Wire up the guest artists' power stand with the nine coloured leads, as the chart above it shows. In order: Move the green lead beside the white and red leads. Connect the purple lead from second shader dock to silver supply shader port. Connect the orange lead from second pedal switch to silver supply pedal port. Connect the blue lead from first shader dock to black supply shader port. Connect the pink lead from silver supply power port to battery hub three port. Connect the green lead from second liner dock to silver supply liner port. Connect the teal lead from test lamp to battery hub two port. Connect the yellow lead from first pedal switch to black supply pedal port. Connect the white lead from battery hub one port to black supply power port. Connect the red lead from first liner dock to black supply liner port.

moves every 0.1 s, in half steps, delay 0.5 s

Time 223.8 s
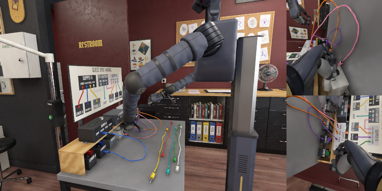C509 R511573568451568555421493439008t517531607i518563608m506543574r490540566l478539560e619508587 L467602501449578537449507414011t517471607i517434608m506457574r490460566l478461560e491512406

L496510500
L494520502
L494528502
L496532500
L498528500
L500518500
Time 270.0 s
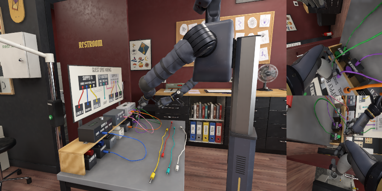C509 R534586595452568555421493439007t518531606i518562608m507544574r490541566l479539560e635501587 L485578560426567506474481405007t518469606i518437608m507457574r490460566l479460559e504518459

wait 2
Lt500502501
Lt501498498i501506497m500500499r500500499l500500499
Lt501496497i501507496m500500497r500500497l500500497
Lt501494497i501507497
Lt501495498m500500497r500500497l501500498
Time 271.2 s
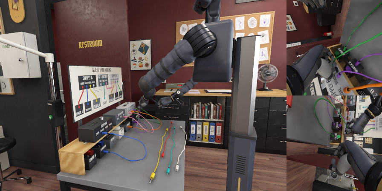C509 R534586595452568555421493439007t518531606i518562608m507544574r490541566l479539560e635501587 L485579560426567506474481405000t518464606i519446607m507457571r490460563l479460556e504518459

Lt500498499m500499499r499498500l500499500
Lm500500501l500500501
hold
Li500502499m500500502r500500501l500501501
Lt500493497i501506497m500500502r500500502l500501502
Lt502486492i503513491r500500501l501500501
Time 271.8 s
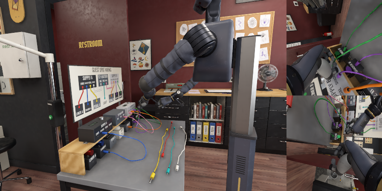C509 R534586595451568555421493439007t518531606i518562608m507544574r490541566l479539560e635501587 L485579560426567506474481405000t518464606i519446608m507456566r490459559l479459553e504518459

L494500499t502484491i503515490m500500499r500500499l501500500
L486498498l500500499
L482498499t502483491i503516490l500500499
Lt502483490i503516489m500499499r500499499l500499499
L482502499494500503500t502482489r500499499
L482502499481500505500
L482502501471498509500t502481488i504517488m500500499r500500499l500500499
L482502501469498509500
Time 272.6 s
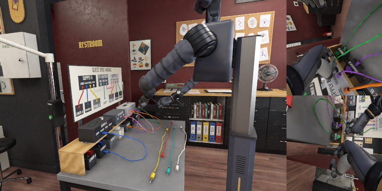C509 R535586595451568555421493439007t518531606i518562608m507544574r490541566l479539560e636501587 L485578560426567507474481405000t518464606i519446608m507456567r490459560l478460554e503517459

Lt501480487i504518488r500500499
L481502497508500499500
L481500495527500493500t500478486i504518488m500500499r500499499
L481500495535498490500
L481502495519498495500t500477485i504519487l501500499
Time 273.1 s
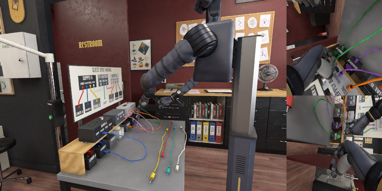C509 R535586595451568555421493439007t518531606i518562608m507544574r490541566l479539560e636501587 L485578561423564496475464410000t520464606i519446607m507455565r490458558l478459553e507514466

L481502497492500503500
L482504501473500509500t501477484i505521486m500500499r500500499e511470541
L480504501465498510500t501476483i505521485l500499499
hold
L479500496506498499500t500475482i505521485
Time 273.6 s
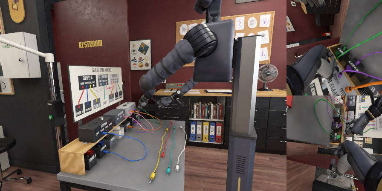C509 R534586595451568555421493439007t518531606i518562608m507544574r490541566l479539560e635501587 L485578561426567507474480406000t520464607i519446607m507456564r490457557l478459552e504517460

L479500494527498493500
L479500494535500492500
L479502496519500495500
L479502497492498503500
L480502499473498509500
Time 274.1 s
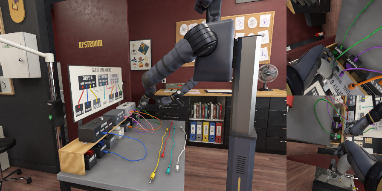C509 R535586595451568555421493439007t518531606i518562608m507544574r490541566l479539560e635501587 L484578561423564497475465410000t521464607i519447606m507456564r490457557l478458551e506513466

L480502499465498510500
L481502497471498509500
hold
hold
hold
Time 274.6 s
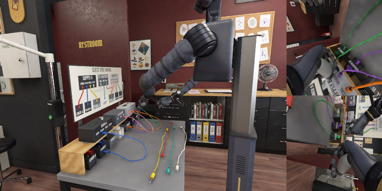C509 R535586595451568555421493439007t518531606i518562608m507544574r490541566l479539560e635501587 L484578561424565501474471408000t521464607i519447606m507456564r490457557l478458551e505514464

R498502488500504500500t499500500 L487500496t500477484i504519487
R502504475498508500500 L491500497t498487492i502509494m499501504r500502502l500500502
R507508460498512498500i500501500 L496500499t496500498i499496500m499501509r500502507l501502504
R512512451498516498500 L500500498t496505500i498491502m500500509r500501505l501503507
R513512447496518499500 L502498500t496506501i498490502m500500505r500500503
